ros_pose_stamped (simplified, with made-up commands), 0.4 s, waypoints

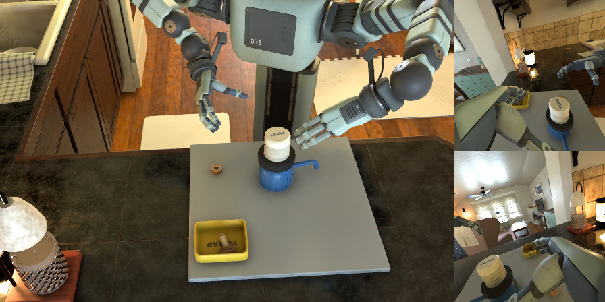R 468 55 1084, 16 89 -42, 98 -17 1, 81, tips 12 -20 98, 18 99 99, 3 99 100, -10 99 97. L 516 265 1141, -34 -46 -82, -81 58 1, 81, tips 13 18 99, 17 -97 100, 4 -98 101, -11 -98 97. Base. Camera 1273 393 1799, -66 -29 -69, -38 93 -3
right_pose: {position: {x: 0.4679, y: 0.0549, z: 1.0837}, orientation: {x: -0.644, y: -0.543, z: -0.416, w: 0.344}}
right_gripper: {position: 0.0806}
right_thumb: {thumb_x: 0.0124, thumb_y: -0.0199, thumb_z: 0.0984}
right_index: {index_x: 0.0179, index_y: 0.0987, index_z: 0.0989}
right_middle: {middle_x: 0.0031, middle_y: 0.0990, middle_z: 0.0999}
right_ring: {ring_x: -0.0103, ring_y: 0.0991, ring_z: 0.0966}
left_pose: {position: {x: 0.5161, y: 0.2654, z: 1.1405}, orientation: {x: 0.437, y: -0.848, z: 0.132, w: 0.270}}
left_gripper: {position: 0.0806}
left_thumb: {thumb_x: 0.0130, thumb_y: 0.0184, thumb_z: 0.0990}
left_index: {index_x: 0.0175, index_y: -0.0971, index_z: 0.0996}
left_middle: {middle_x: 0.0036, middle_y: -0.0977, middle_z: 0.1010}
left_ring: {ring_x: -0.0106, ring_y: -0.0980, ring_z: 0.0975}
base: {forward: 0.0000, left: 0.0000, turn_left: 0.000}

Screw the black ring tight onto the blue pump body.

right_pose: {position: {x: 0.4666, y: 0.0546, z: 1.0841}, orientation: {x: -0.643, y: -0.543, z: -0.416, w: 0.344}}
right_thumb: {thumb_x: 0.0124, thumb_y: -0.0200, thumb_z: 0.0984}
right_index: {index_x: 0.0174, index_y: 0.0978, index_z: 0.0989}
right_middle: {middle_x: 0.0033, middle_y: 0.0986, middle_z: 0.1005}
right_ring: {ring_x: -0.0102, ring_y: 0.0984, ring_z: 0.0973}
left_pose: {position: {x: 0.5153, y: 0.2645, z: 1.1411}, orientation: {x: 0.437, y: -0.848, z: 0.132, w: 0.269}}
left_thumb: {thumb_x: 0.0131, thumb_y: 0.0193, thumb_z: 0.0988}
left_index: {index_x: 0.0174, index_y: -0.0970, index_z: 0.0990}
left_middle: {middle_x: 0.0037, middle_y: -0.0975, middle_z: 0.1011}
left_ring: {ring_x: -0.0107, ring_y: -0.0984, ring_z: 0.0972}
base: {forward: 0.0001, left: -0.0001, turn_left: 0.000}
